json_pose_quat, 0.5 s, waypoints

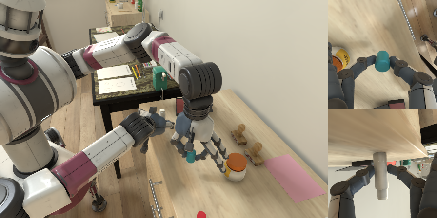R 594 229 874, -14 82 -55, -99 -17 0, 17, tips 0 -21 144, 23 91 139, 0 14 145, -23 89 140. L 771 89 930, 0 0 -100, -99 -17 0, 18, tips 0 19 144, 23 -89 140, 0 -16 146, -23 -90 139. Camera 896 -297 1391, -38 70 -61, 88 48 0
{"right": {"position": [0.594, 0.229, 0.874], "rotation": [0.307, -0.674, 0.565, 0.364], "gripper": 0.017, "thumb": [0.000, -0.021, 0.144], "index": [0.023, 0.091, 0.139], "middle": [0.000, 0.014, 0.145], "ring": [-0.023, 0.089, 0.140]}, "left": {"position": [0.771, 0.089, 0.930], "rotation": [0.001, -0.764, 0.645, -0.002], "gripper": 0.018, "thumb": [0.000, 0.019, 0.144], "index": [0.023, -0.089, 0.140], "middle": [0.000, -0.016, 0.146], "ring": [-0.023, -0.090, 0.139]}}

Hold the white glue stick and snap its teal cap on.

{"right": {"gripper": 0.003, "thumb": [0.000, 0.001, 0.134], "index": [0.023, 0.089, 0.140], "middle": [0.000, -0.020, 0.126], "ring": [-0.023, 0.081, 0.144]}, "left": {"position": [0.720, 0.132, 1.020], "rotation": [-0.001, -0.916, 0.401, -0.002], "gripper": 0.003, "thumb": [0.000, -0.002, 0.135], "index": [0.023, -0.082, 0.143], "middle": [0.000, 0.017, 0.128], "ring": [-0.023, -0.080, 0.144]}}
